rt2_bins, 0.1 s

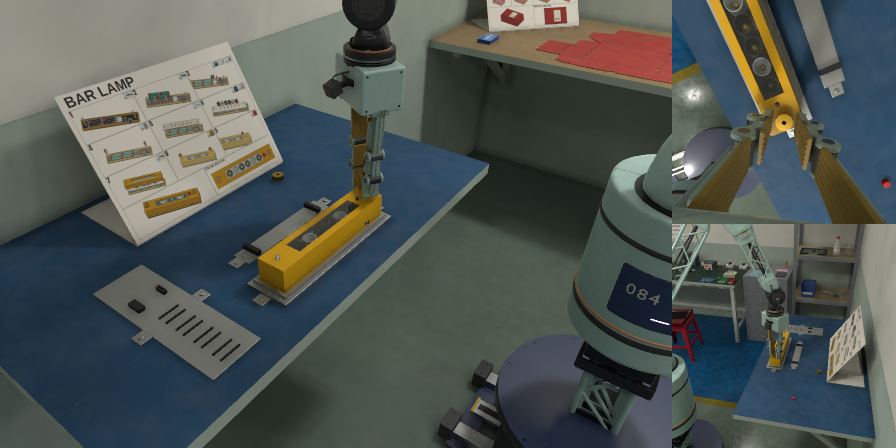R 297 -530 873, 0 0 -100, -51 -86 0, 33. Base. Camera 1060 -37 1408, -66 -49 -58, -60 80 0

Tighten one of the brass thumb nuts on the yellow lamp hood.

0 128 128 128 128 128 160 207 128 128 128
